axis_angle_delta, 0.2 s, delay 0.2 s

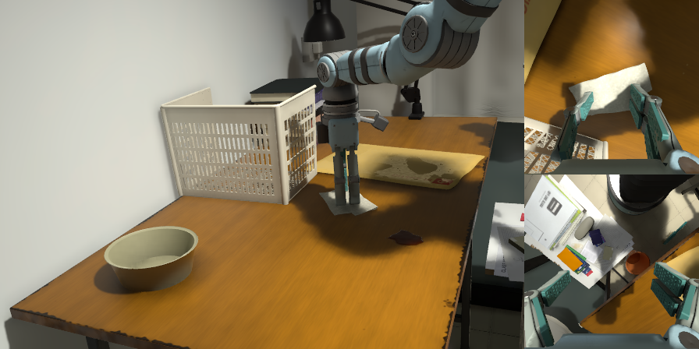R 454 -212 150, 0 0 -100, 0 100 0, 120. L 446 317 26, 0 0 -100, -94 35 0, 60. Camera -419 757 395, 90 -29 -32, -33 -94 -10

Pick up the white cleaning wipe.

right position: 0.0 0.0 0.0
left position: 0.1 0.0 -1.1
